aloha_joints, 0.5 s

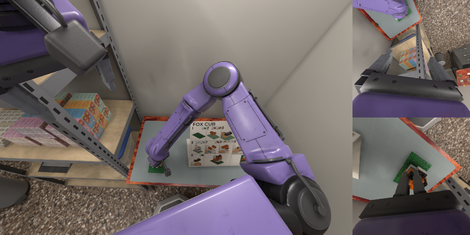R joints 114 4 44 117 -80 -47 96, 353 -14 103, 9 4 -100, -37 93 0, 15. L joints 161 27 78 98 87 135 -135, 327 79 620, 26 14 -96, -45 89 1, 94. Torso joints 825. Base. Camera 121 -26 756, 59 -21 -78, -34 -94 0
[2.804, 0.463, 1.369, 1.702, 1.523, 2.354, -2.364, 1.00, 1.991, 0.070, 0.768, 2.042, -1.388, -0.819, 1.682, 0.16, 0.825, 0.000, 0.000, 0.000]

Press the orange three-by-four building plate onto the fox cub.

[2.800, 0.461, 1.369, 1.702, 1.523, 2.352, -2.361, 1.00, 2.079, 0.206, 0.796, 2.074, -1.256, -0.892, 1.535, 0.16, 0.826, 0.000, 0.000, 0.000]
